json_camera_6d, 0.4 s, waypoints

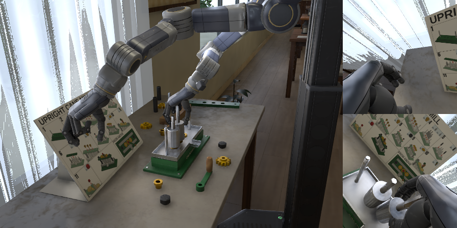R 26 32 1215, 4 93 36, -100 1 6, 38, tips 15 19 124, 24 72 125, 5 73 125, -10 43 56, -22 41 51. L -222 65 845, 3 93 38, 96 -13 24, 45, tips 15 -17 125, 24 -76 126, 6 -76 125, -10 -41 66, -21 -39 59. Base. Camera 622, -3 -93 -37
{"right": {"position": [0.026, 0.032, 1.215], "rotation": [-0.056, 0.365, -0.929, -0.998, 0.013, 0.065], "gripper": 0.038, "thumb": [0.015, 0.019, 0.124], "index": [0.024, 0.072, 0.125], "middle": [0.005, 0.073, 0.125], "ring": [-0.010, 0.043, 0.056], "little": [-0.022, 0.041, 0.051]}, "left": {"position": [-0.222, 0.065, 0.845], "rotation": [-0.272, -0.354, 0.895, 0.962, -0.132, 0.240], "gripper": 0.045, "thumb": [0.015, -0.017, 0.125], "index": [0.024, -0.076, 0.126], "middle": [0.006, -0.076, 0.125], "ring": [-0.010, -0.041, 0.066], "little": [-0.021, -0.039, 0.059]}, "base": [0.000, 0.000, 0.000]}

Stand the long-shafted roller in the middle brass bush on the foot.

{"right": {"position": [0.026, 0.038, 1.218], "rotation": [-0.056, 0.365, -0.929, -0.998, 0.012, 0.065], "gripper": 0.043, "thumb": [0.014, 0.016, 0.125], "index": [0.024, 0.075, 0.125], "middle": [0.005, 0.076, 0.125], "ring": [-0.010, 0.043, 0.055], "little": [-0.021, 0.041, 0.051]}, "left": {"position": [-0.222, 0.065, 0.845], "rotation": [-0.272, -0.354, 0.895, 0.962, -0.131, 0.241], "gripper": 0.045, "thumb": [0.015, -0.017, 0.125], "index": [0.024, -0.076, 0.125], "middle": [0.006, -0.077, 0.125], "ring": [-0.010, -0.040, 0.066], "little": [-0.021, -0.039, 0.059]}, "base": [0.000, 0.000, 0.000]}
